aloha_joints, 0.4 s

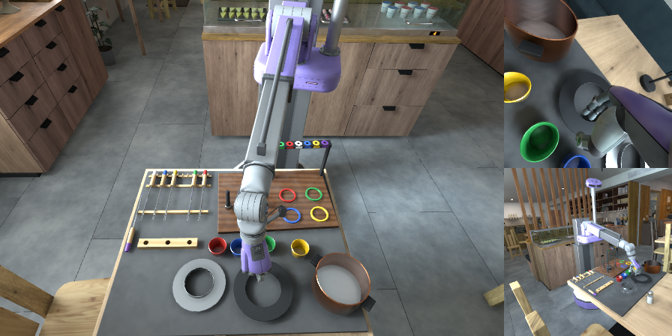R joints 1 78 277 9 -63 -30, 814 22 67, -32 -15 -94, 84 42 -35, 32, tips 15 25 121, 23 72 123, 6 71 123, -9 31 79, -18 33 70. Torso joints 697. Base. Camera 1182 55 841, -68 -11 -72, -19 98 3
[0.011, 1.355, 0.277, 0.150, -1.101, -0.521, 0.34, 0.015, 0.025, 0.121, 0.023, 0.072, 0.123, 0.006, 0.071, 0.123, -0.009, 0.031, 0.079, -0.018, 0.033, 0.070, 0.697, 0.000, 0.000, 0.000]

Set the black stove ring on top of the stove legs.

[0.008, 1.352, 0.284, 0.150, -1.098, -0.523, 0.34, 0.015, 0.024, 0.121, 0.024, 0.071, 0.123, 0.006, 0.071, 0.123, -0.009, 0.031, 0.078, -0.018, 0.033, 0.071, 0.697, 0.000, 0.000, 0.000]
